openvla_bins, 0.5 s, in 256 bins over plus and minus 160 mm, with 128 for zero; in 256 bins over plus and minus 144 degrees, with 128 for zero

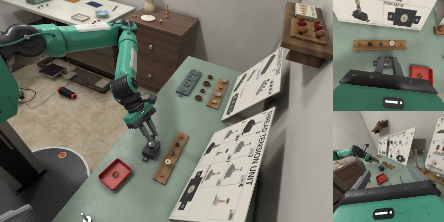R -280 262 396, 80 -33 50, 55 73 -40, 110. L -54 94 721, 43 84 35, -60 55 -59, 23. Camera 695, 8 -69 -72

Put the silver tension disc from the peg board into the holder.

128 128 128 128 128 128 255 128 132 132 128 128 128 1
